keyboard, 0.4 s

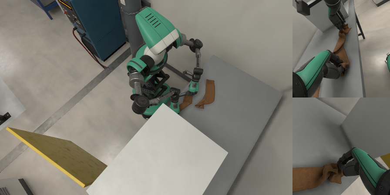R 188 1160 360, 0 100 -6, 4 -6 -100, 0, tips 16 50 120, 23 59 127, 6 55 127, -13 47 121, -27 49 109. L 332 1176 555, -1 100 -2, 24 2 97, 0, tips 18 -51 119, 21 -60 127, 4 -51 124, -13 -49 122, -28 -51 109. Base. Camera 1993, -5 91 40, 100 5 0

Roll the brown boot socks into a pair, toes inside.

R> d18 r26 w4 i1 q1 L> d16 r36 w6 k2 q1 j1 middle 0 1 0 little 0 2 0
